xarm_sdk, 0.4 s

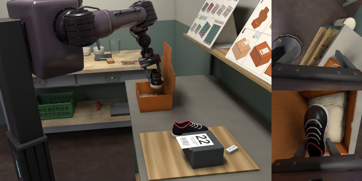R 597 -10 990, 21 -15 -97, -79 56 -26, 54. L 406 330 1115, 19 0 -98, 97 -17 19, 110. Base. Camera -344 -997 1449, 59 72 -37, 76 -64 -5
right.set_servo_cartesian([596.6, -10.0, 990.2, -164.9, 0.2, -125.5])
right.set_gripper_position(417)
left.set_servo_cartesian([405.9, 330.3, 1114.9, 169.1, -1.8, 80.4])
left.set_gripper_position(850)
base.move(0.0, 0.0, 0.0)

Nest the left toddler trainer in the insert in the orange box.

right.set_servo_cartesian([605.0, -15.6, 976.4, -164.9, 0.1, -125.4])
right.set_gripper_position(341)
left.set_servo_cartesian([406.3, 330.7, 1114.8, 169.1, -1.8, 80.4])
